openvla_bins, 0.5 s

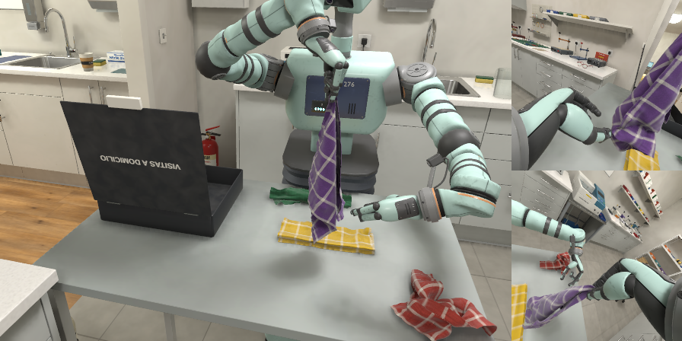R 150 -149 784, -1 90 43, 48 38 -79, 0, tips 11 36 106, 14 43 106, 6 37 54. L 218 80 799, -49 14 86, 83 -23 50, 15, tips 13 -20 105, 13 -59 105, 5 -37 62. Base. Camera 598, 1 -90 -43

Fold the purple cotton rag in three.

129 124 135 127 107 118 0 128 128 128 128 128 128 128 128 128 132 126 132 130 128 128 0 129 117 126 129 137 126 128 127 127 128 128 128
